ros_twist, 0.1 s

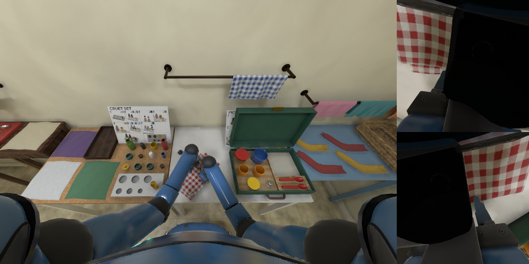R 448 -51 34, 0 0 -100, 77 -64 0, 50. L 520 37 33, 0 0 -100, -77 64 0, 50. Base. Head 0 50. Camera 150 0 887, 62 0 -78, 0 -100 0

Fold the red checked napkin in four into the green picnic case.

right_twist: {linear: {x: -0.003, y: 0.006, z: -0.043}, angular: {x: 0.00, y: 0.00, z: 0.00}}
right_gripper: {position: 0.050}
left_twist: {linear: {x: -0.003, y: -0.003, z: -0.048}, angular: {x: 0.00, y: 0.00, z: 0.00}}
left_gripper: {position: 0.050}
cmd_vel: {linear: {x: 0.000, y: 0.000}, angular: {z: 0.00}}
head: {pan: 0.00, tilt: 0.00}
